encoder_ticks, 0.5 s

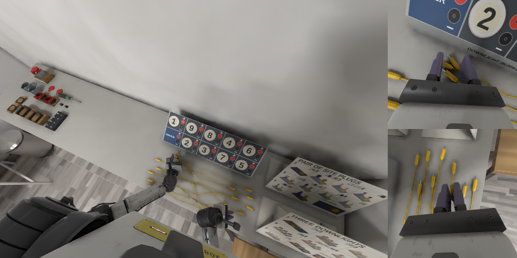R joints -39 2 -27 108 -61 -87 -69, 122 -211 94, 19 -71 -68, -97 -26 0, 11. L joints -19 16 -38 90 -74 -48 -80, 305 172 48, 86 20 -47, 22 -97 0, 37. Torso joints 590. Base. Head 20 69. Camera 212 19 913, 34 12 -93, 34 -94 0
1603,2072,1746,3282,1352,1062,1263,11,1827,2233,1617,3072,1206,1507,1134,37,590,0,0,2048,2276,2831

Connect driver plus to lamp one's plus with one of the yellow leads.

1603,2072,1746,3282,1352,1062,1263,0,1840,2110,1674,3021,1189,1356,1158,21,590,0,0,2048,2278,2831
